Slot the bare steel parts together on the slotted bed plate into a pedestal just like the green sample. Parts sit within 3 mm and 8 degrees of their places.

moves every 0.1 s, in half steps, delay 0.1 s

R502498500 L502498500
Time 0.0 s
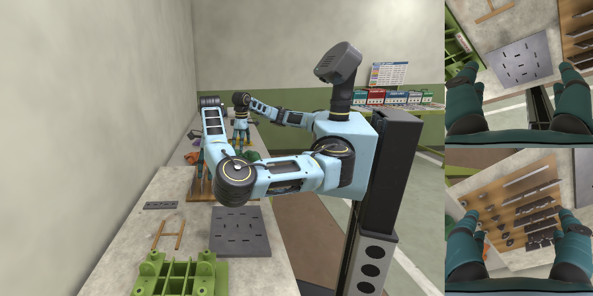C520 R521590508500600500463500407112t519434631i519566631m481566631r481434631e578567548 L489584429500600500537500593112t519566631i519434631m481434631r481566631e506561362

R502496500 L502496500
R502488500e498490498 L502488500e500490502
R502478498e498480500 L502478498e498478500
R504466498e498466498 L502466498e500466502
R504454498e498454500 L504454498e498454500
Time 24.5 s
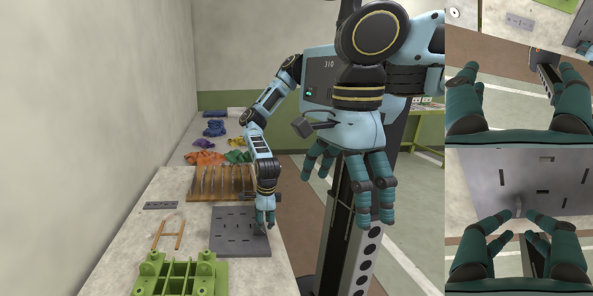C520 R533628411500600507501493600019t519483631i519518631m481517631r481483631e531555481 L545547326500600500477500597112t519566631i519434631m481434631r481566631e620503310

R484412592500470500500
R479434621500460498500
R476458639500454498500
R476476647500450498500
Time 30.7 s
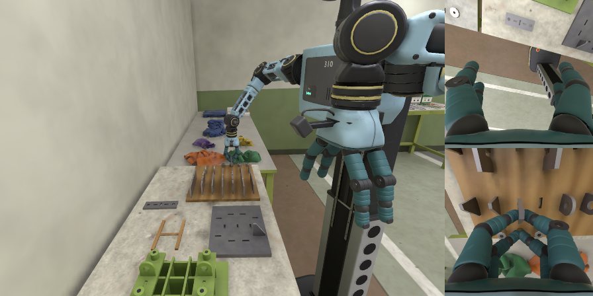C520 R510622541499600500400499506000t519495630i519510631m481505630r481496630e557510558 L545547326500600500477500597112t519566631i519434631m481434631r481566631e620503310

R525448387500546500500
R529470379500550500500
R529484377500552500500
R531492377500552502500
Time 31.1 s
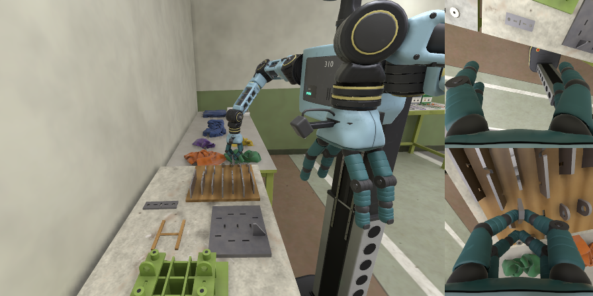C520 R514613523499600501405499530000t519495630i519510631m481505630r481496630e559507558 L545547326500600500477500597112t519566631i519434631m481434631r481566631e619503310

R531498377500552502500
R531500377498552502500
R531500377498552502500e439546468
R529502377498552502500
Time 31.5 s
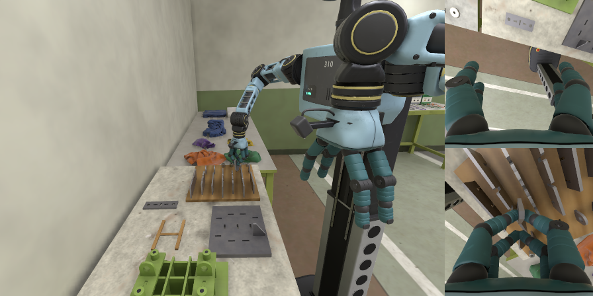C520 R518613504499600502417498555000t519495630i519510631m481505630r481496630e553513556 L545547326500600500477500597112t519566631i519434631m481434631r481566631e620503310

R529502377500552502500
R529502377500552500500
R531502377500552500500
R531502377500552500500
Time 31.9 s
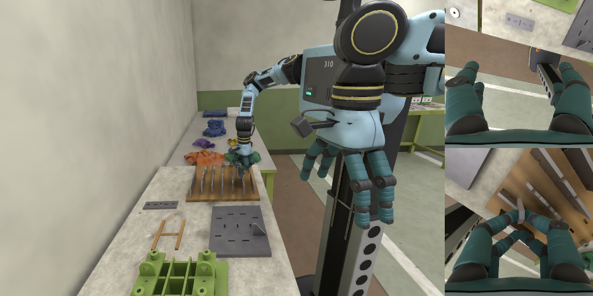C520 R522614484499600502436498577000t519495630i519510631m481505630r481496630e542521549 L545547326500600500477500597112t519566631i519434631m481434631r481566631e620503310

R531502377500552502500
R531502377500552502500
R531506377500552502500
R531512377498550502500e461568393
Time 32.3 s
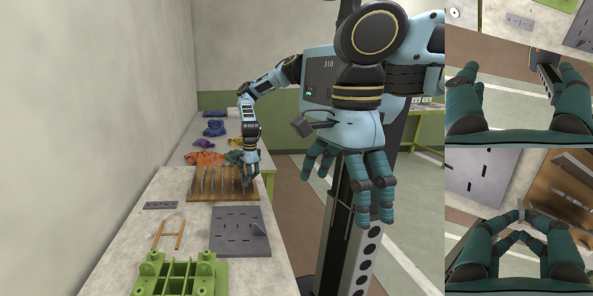C520 R526615465499600503460497592000t519495630i519510631m481505630r481496630e532532537 L545547326500600500477500597112t519566631i519434631m481434631r481566631e620503310

R531520379500550502500i500461470
R529534385500548500500
R527546393500546500500
R522558417498536500500
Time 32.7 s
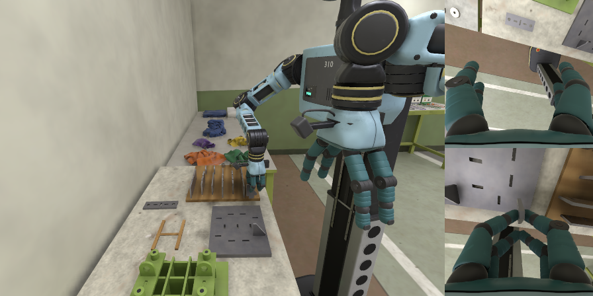C520 R531619445500600504486496599000t519495630i519510631m481505630r481496630e527544519 L545547326500600500477500597112t519566631i519434631m481434631r481566631e620503310

R516562442498526502500
R511556470
R506546488
R504530498
